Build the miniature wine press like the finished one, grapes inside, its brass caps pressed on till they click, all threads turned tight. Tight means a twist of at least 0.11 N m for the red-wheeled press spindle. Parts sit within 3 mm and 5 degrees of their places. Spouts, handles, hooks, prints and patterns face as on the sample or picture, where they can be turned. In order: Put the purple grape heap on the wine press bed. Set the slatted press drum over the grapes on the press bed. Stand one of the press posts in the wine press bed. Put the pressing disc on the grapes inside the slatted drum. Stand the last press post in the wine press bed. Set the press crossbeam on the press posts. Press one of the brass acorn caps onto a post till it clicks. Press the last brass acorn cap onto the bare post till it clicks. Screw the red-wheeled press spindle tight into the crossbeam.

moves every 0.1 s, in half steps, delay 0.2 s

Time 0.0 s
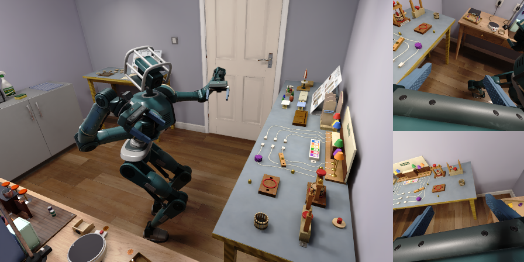C528 R460599443580555476468505405110e372624481 L525630598484554417402505522110e503655685

hold
R500498500 L500496500
R500490500e500490500 L500490500e500490500
R500478500e500478500 L500480500e500478500
R500468500e500468500 L500468500e499468501
R500460500e500460500 L500460500e500460500
R500452500e501452499 L500450500e501454499
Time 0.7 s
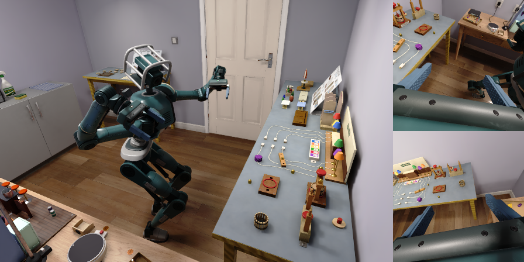C528 R460595443580555476468505405110e372622480 L525626598484554417403505522110e503653685

R500446500e503450500 L500446500e503450497
R500452500e503454500 L500452500e501454499
R500460500e500462500 L500462500e500462500
R500462500e500462500 L500462500e500462500
R500462500e500462500 L500462500e500462500
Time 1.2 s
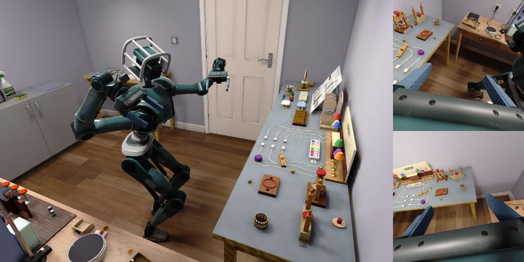C528 R460583443580555476468505405110e373610480 L525614598484554417403505522110e503641684

R500464500e500464500 L500464500e500462500
R500464500e500464500 L500464500e500464500
R500464500e500464500 L500462500e500464500
R500462500e500462500 L500462500e500462500
R500462500e500462500 L500464500e500462500
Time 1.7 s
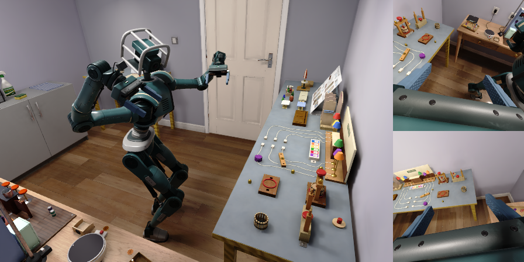C528 R460573443580555476468505405110e373600480 L525604598484554417403505522110e503631684

R500464500e500462500 L500464500e500464500
R500464500e500464500 L500464500e500464500
R500464500e500464500 L500464500e500464500
R500464500e500464500 L500466500e499464501
R500464500e500464500 L500464500e499462501
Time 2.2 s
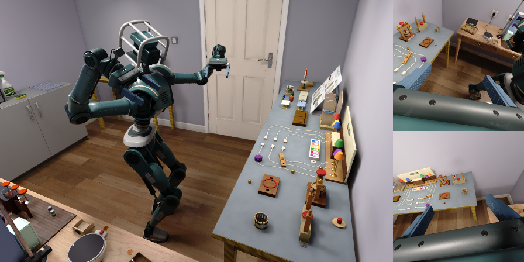C528 R460564443580555476468505405110e373590480 L525595598484554417402505522110e503621684

R500464500e500464500 L500462500e500462500
R500464500e500464500 L500462500e500464500
R500464500e500462500 L500464500e500464500
R500462500e500462500 L500464500e500464500
R500464500e500464500 L500464500e500464500
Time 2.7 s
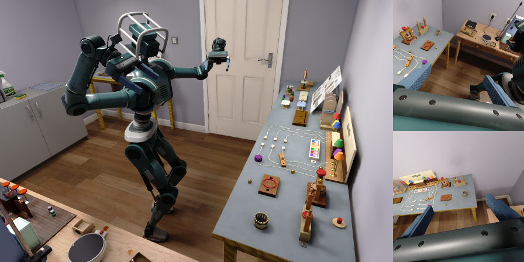C528 R460553443580555476468505405110e373580480 L525584598484554417402505522110e503611684

R500466500e500466500 L500466500e500466500
R500474500e497472500 L500472500e499470501
R500484500e496480501 L500484500e497480503
hold
hold
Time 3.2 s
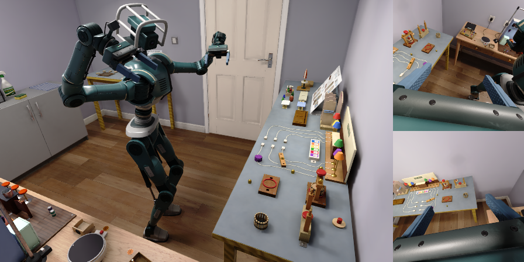C528 R460545443580555476468505405110e373571480 L525575598484554417402505522110e503602684

hold
hold
hold
E512507
E538522
E572540
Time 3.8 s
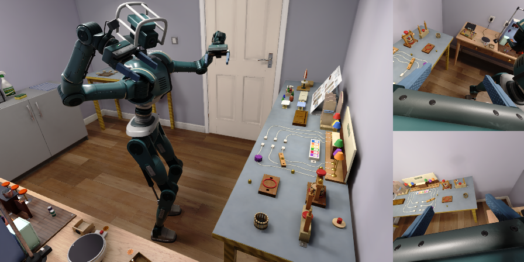C528 R460544443580555476468505405110e372570481 L525575598484554417402505522110e503601685

E601556
E614563
E607560
E581545
hold
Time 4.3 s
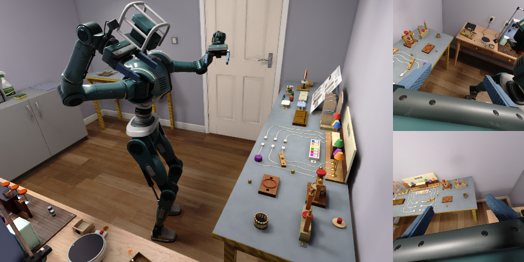C528 R460544443580555476468505405110e372570481 L525575598484554417402505522110e503601685

hold
hold
hold
hold
hold
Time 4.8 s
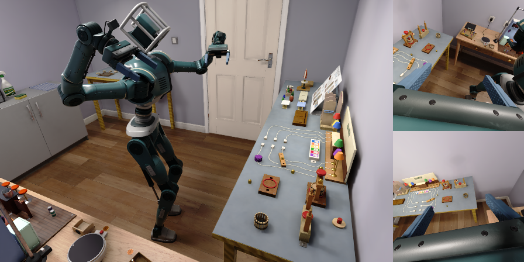C528 R460544443580555476468505405110e372570481 L525575598484554417402505522110e503601685

hold
B501499499
B505496497
B510492494
B516487491
R504502498 B522483487
B527478483
B531474480
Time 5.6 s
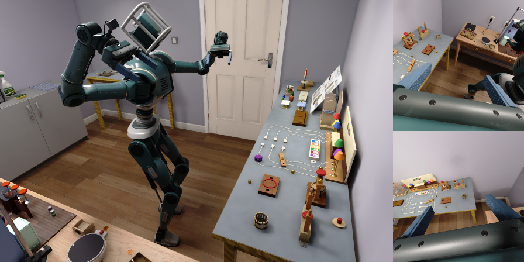C528 R461544439579555475466505406110e374570478 L528575593483553417403505523110e508601680

B535471478
B539468476
B543465474
B545463473
B546461471
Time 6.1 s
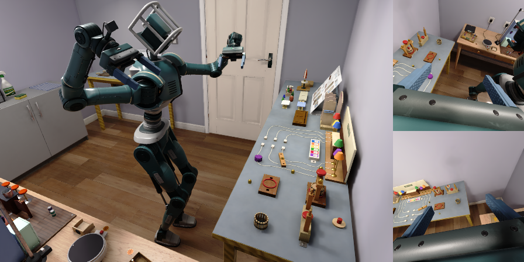C528 R465544420577555469459505409110e381570466 L543575569477553419405505530110e529601657

B547460470
B548460470
B547461471
B546461471
B544463473
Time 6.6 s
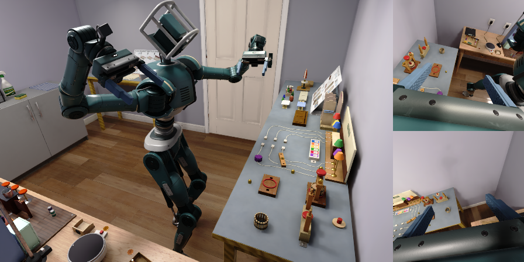C528 R469544393574555461450505414110e390570447 L562575532468554422409505540110e558601622

B542465474
B539467476
B536470478
B532474480
B527478483
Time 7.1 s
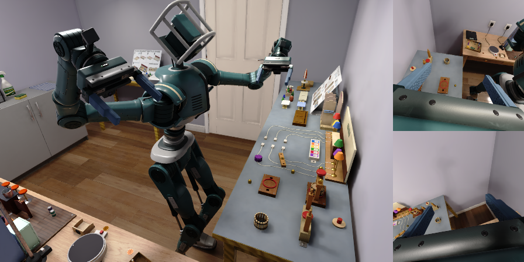C528 R469544367569555454442505419110e396570429 L576575496460554425413505549110e581601585

B522482486
B517487490
B511491493
B506496497
hold
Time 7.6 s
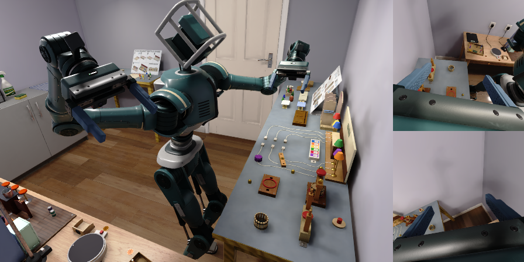C528 R468545351566555450437506423110e399570418 L583575474456554428416505554110e592601563

hold
hold
hold
R509514505501498502500 L498512505502496499500
R518528514499494503500 L498528514504492500500
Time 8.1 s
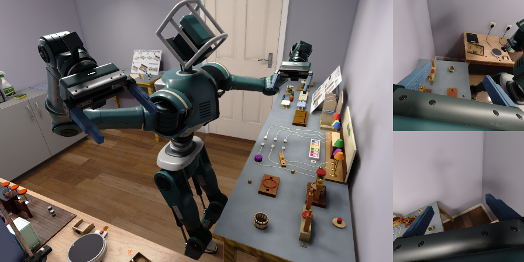C528 R468544350566555449437505423110e399570417 L583575472456553428416505555110e594601561

R532548525500488504500 L496552524507488501500
R544566532501486506500 L494570534509482500500
R553578537502484508500 L492584539511478499500
R555584540502482508500 L492590544513476498500
R556586542500480509500 L493592546513476500500
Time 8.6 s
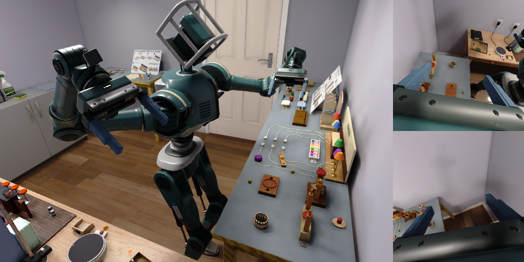C528 R475554355568558454442503418110e398574417 L583585477462557427412502547110e591606570

R556584542500480509500 L492592544513478500460
R558586541503480510500 L490592545513478500460
R558586541503480510462 L491592546513476498460
R555586540502480508500 L491592546513476498461
R555586540500482509500 L491594546513476500500
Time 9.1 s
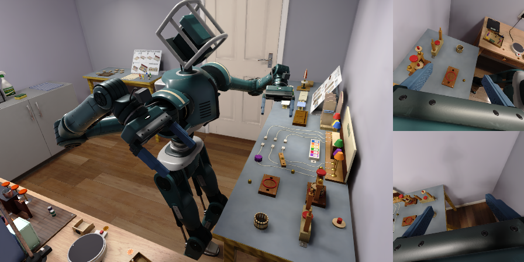C528 R490577366570563467457500410110e397581418 L581610488479565427404499527100e579612592

R555584540500482509500 L493592546513476500500
R557584539502480508500e513498472 L494592547513476498500
R557586535503480510500e524492457 L494594547513476498500
R559586529501480511500e530486448 L494594547513476500500
R560586527500482509500e538490442 L498592546513476500500
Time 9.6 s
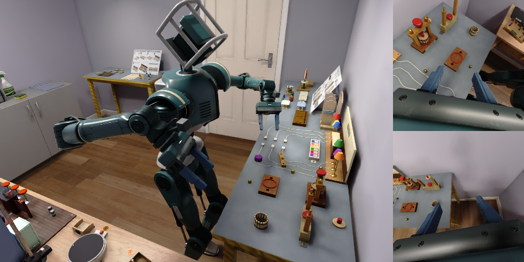C528 R505599377570569480474498403072e399581414 L579634501495573432400498504061e565606610

R561586526500482509500 L498592546513476500500
R559584531502482508500 L491592546513476498500
R556584537502482508500 L488590548513478498500
R553584545499482507500 L487584542513480498500
R549582552499482507500 L493576532511482499500
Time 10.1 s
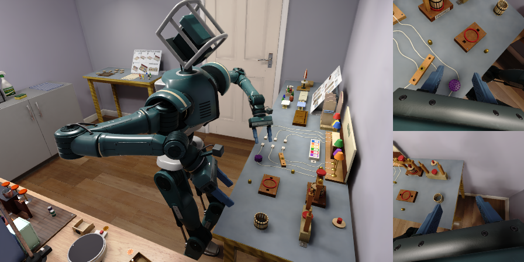C528 R521622385566575492492497400072e410578398 L577659513509581441402498482061e558600617

R547580555502482508500 L498558514506490499500
R548580553502482508500 L500538500
R549582547500482509500 L500518496
R553586541500482509500
R552584539500482509500
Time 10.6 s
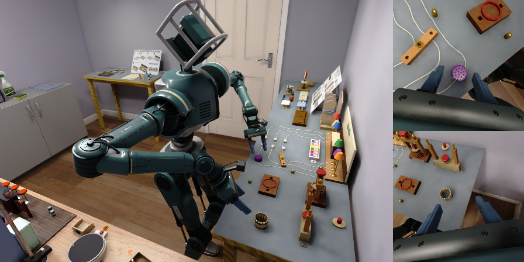C528 R535644399561580504509498400072e429583382 L575677519516584449404500470061e555606617

R552582539502482508500 L500500500500498500500
R549578536502484508500e590542483
R543574530501486506500e580536490 L500500500500500500500
R529556519499492503500
R515540508
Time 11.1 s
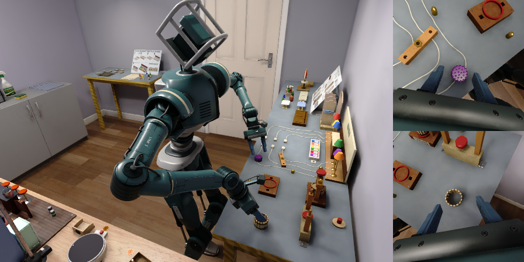C528 R548667409552584514526500403072e455595373 L575678519517584449405500470061e554607617

R505520502500500500500
hold
hold
hold
L497506499
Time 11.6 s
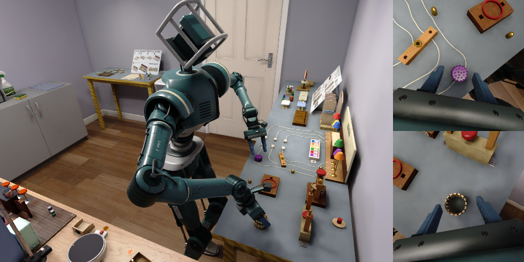C528 R553676412550585516530500405072e463599373 L575678519516584449405501470061e554607617

L494516496
L495526494
L498532492
L498528492
L500520496
hold
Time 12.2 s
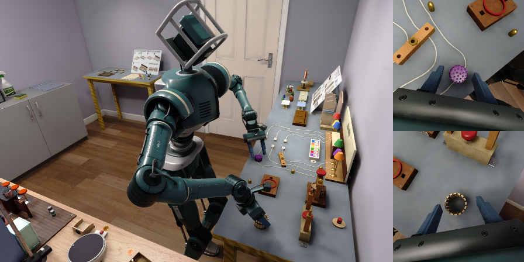C528 R553676412550585516530500405072e463599373 L575682517517584449405501470061e553612616

hold
hold
L500500500500500500473
hold
hold
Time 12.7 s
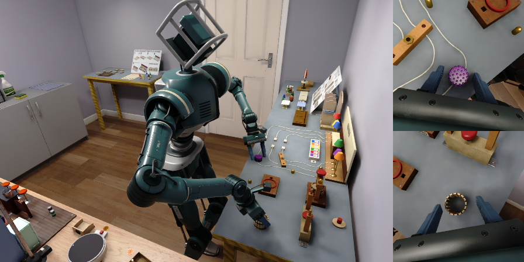C528 R553676412550585516530500405072e463599373 L575685517516584449405501470060e553614615

hold
hold
hold
L502500499500500500492
hold
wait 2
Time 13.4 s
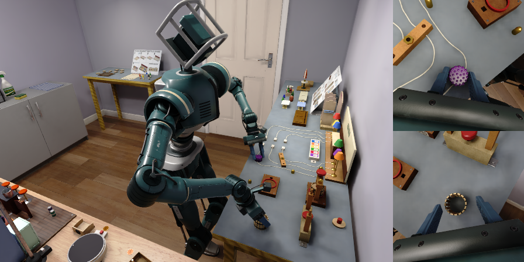C528 R553676412550585516530500405072e463599373 L575685517516584449405501470040e553614615

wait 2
L499486498
L499470494
L500458469
L502458439
L503466414500498500500
L503478401
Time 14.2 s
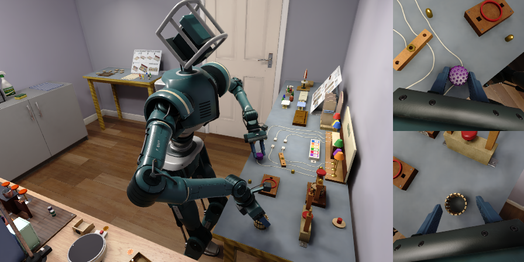C528 R553676412550585516530500405072e463599373 L575679512517584449405501470040e554615614

L502484394498496501500e526590398
L504484394
L504484394
L503484396499498498500
L501488402
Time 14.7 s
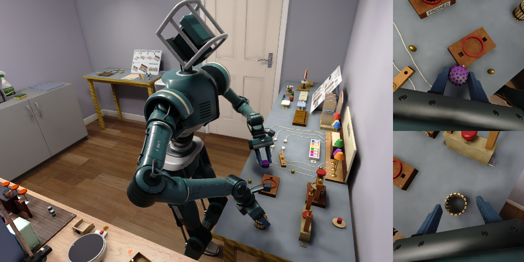C528 R553676412550585516530500405072e463599373 L576673486517584449405500468040e560638591

L501492411500498500500
L501508442
L499522476498498501500
L500520496
hold
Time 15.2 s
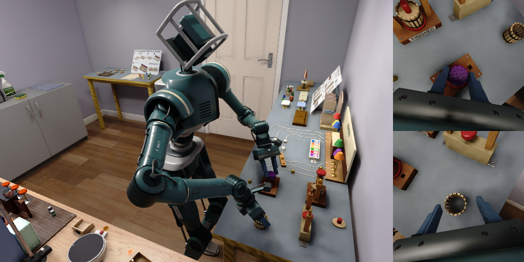C528 R553676412550585516530500405072e463599373 L576672464518584449406500467040e564646565

hold
hold
L498506501502502499500
L496514502501502497500
L496518502
L498518501
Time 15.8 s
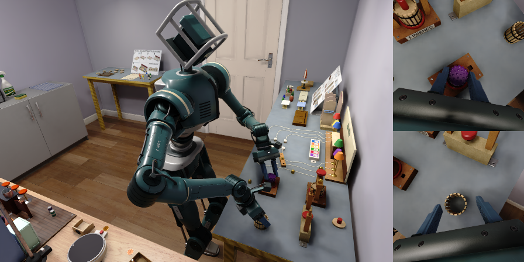C528 R553676412550585516530500405072e463599373 L576675464518584449406500467040e563647565

L498516501
L500514500
L500510500
hold
hold
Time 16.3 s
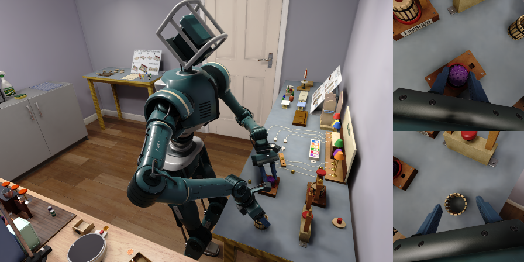C528 R553676412550585516530500405072e463599373 L576679464519584449406501467040e561648566

hold
L500498500500500500515
hold
hold
hold
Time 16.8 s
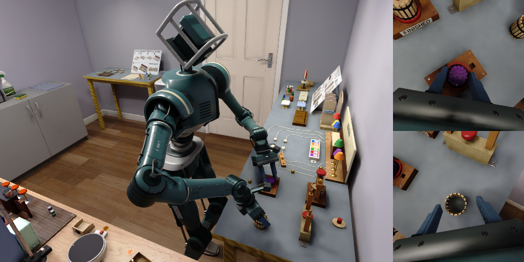C528 R553676412550585516530500405072e463599373 L576680464519584449406501467049e561648566

L499494503
R499502503500504500500 L498482505
R499506507500512500500 L497464512
R500508509500518500500 L498448519
R502516508500518500500 L506452535501506502500
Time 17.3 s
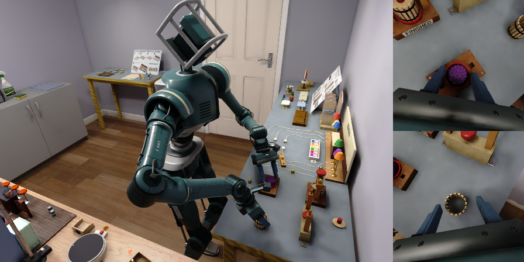C528 R553676412551585514528500404072e463600373 L575677465519584449406501467055e561648566

R504530509500514500500 L525470557501514502500
R508534507 L542488573500520500500
R506528504 L549502579500522500500
R504518500500502500473 L553508581500522500487
L553510583500524500500
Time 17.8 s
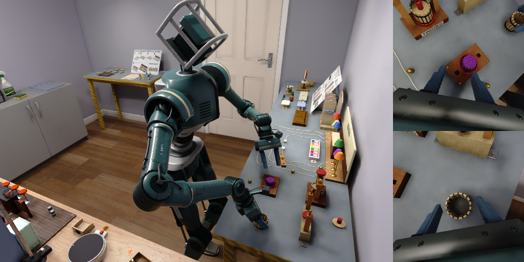C528 R554682415552585509516500401072e466605374 L581669479513584448403501477055e566640578

L551510582500524500500
L551510582501524502500
L553510581501524502500
L553510581500524500500
L548512577500522500500
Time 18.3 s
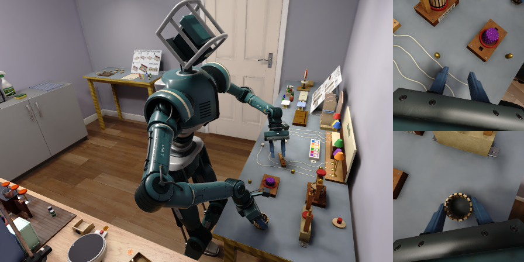C528 R554684415552585508516500401052e467606374 L595671501501584446400501498042e566625599

R500500500500500500490 L545518570502520499500
L532522547502516499500
L515528517
L502524499500504500500
hold
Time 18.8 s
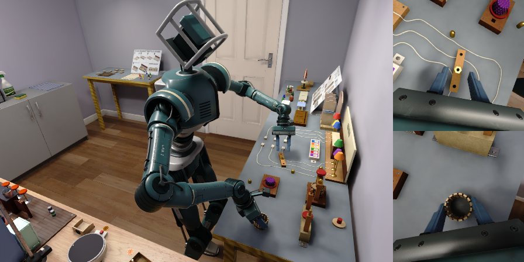C528 R554684415552585508516500401052e467606374 L607676517493585447401501515042e565617605

hold
hold
R500488500
R500474504
R508460521500496500500
R518454542500494500500
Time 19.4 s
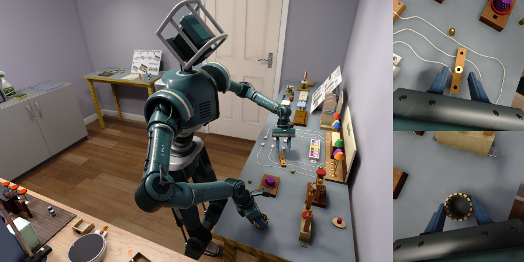C528 R554683415552585508516500401052e466606374 L606678517492585448401501516042e565619604

R530462568498492501500e550510502
R536474585500492500500e571518510
R537480591500492500500e578524515
R536480589500492500500e579526522
R537480591500490500500e582526527
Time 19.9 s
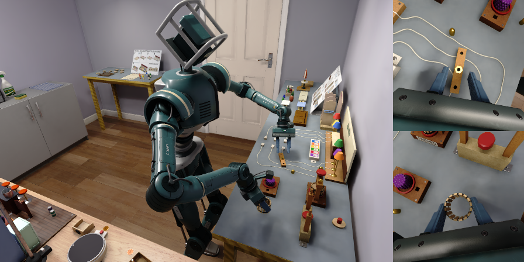C528 R560674428552585511521500402052e476607375 L606678517493585448401501516042e565619604

R539480590500490500500e583522533
R539480590502490499500e583518538
R537480591502490499500e582516545
R534486584500492500500e574516547
R529492570500494500500e561512544
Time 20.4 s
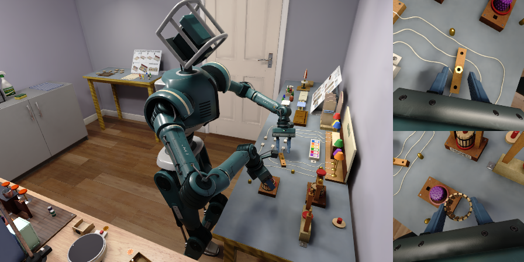C528 R570668452551585515529500404052e498613383 L606678517493585448401501516042e565619604

R519508544
R507520519
R502518504
R500506500500498500500
R500500500
